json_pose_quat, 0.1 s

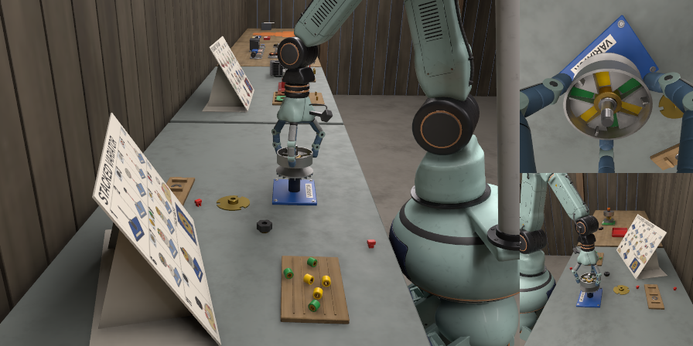R 272 -141 106, -1 0 -100, 94 34 -1, 86, tips 0 -49 147, 44 26 147, -45 26 147. Base. Camera 306 1012 512, 5 -93 -37, -100 -5 0
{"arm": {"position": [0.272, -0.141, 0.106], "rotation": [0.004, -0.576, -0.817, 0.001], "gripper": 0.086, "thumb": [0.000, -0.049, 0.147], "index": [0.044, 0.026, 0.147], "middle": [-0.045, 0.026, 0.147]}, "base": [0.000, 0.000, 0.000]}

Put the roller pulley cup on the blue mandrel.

{"arm": {"position": [0.272, -0.141, 0.104], "gripper": 0.071, "thumb": [0.000, -0.039, 0.146], "index": [0.027, 0.019, 0.145], "middle": [-0.028, 0.020, 0.145]}}
